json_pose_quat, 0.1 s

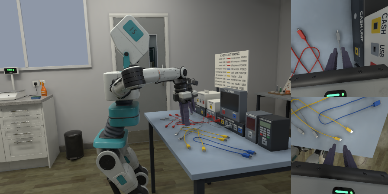R 388 -315 145, 11 2 -99, 20 -98 1, 27. L 578 348 48, 22 13 -97, 95 20 24, 16. Base. Camera 192 -1325 444, -1 99 -15, 100 0 -5
{"right": {"position": [0.388, -0.315, 0.145], "rotation": [0.002, -0.993, -0.102, -0.057], "gripper": 0.027}, "left": {"position": [0.578, 0.348, 0.048], "rotation": [0.044, 0.620, 0.774, 0.121], "gripper": 0.016}, "base": [0.000, 0.000, 0.000]}

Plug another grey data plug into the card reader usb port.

{"left": {"position": [0.581, 0.349, 0.038], "rotation": [0.044, 0.621, 0.773, 0.121], "gripper": 0.012}}
